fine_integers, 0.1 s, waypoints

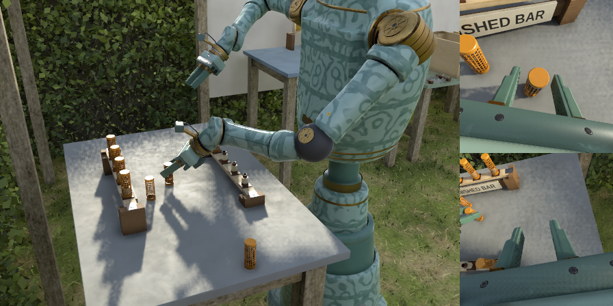R 410 -349 220, 75 13 -65, 16 -99 -1, 38. L 557 -72 51, 66 -39 -64, -50 -86 1, 45. Base. Camera 740 1080 661, -28 -86 -44, -95 31 0
40990,-34899,22033,-27763,-2152,-12761,3823,55704,-7204,5097,25713,-6887,11933,4540,0,0,0

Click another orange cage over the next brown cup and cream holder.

40961,-34897,22049,-27772,-2201,-12690,3823,55698,-7194,5100,25715,-6888,11935,0,10,-69,0
